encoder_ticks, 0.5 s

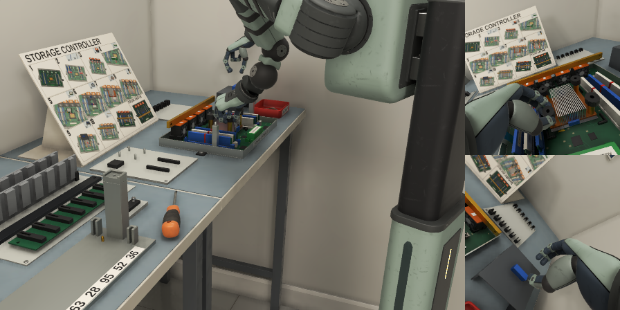R joints 118 14 1 68 -13 -16 -27, 672 -251 134, 1 0 -100, 94 35 1, 28, tips 12 19 104, 20 60 105, 5 59 105, -8 34 56. L joints 110 -9 44 113 61 39 77, 476 4 62, 28 -41 -87, -83 -56 1, 12, tips 12 -25 104, 21 -50 106, 4 -48 104, -8 -34 52. Torso joints 795. Base. Camera -434 1052 481, 61 -71 -36, -75 -66 2
3386,2205,2058,2820,1896,1861,1745,28,12,19,104,20,60,105,5,59,105,-8,34,56,3301,1945,2552,3334,2744,2491,2922,12,12,-25,104,21,-50,106,4,-48,104,-8,-34,52,795,0,0,2048

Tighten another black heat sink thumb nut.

3386,2205,2058,2820,1896,1860,1745,28,12,19,104,20,60,105,5,59,105,-8,34,56,3342,2078,2453,3381,2357,2555,2452,0,18,-65,80,15,-26,94,4,-31,95,-8,-35,49,795,0,0,2048
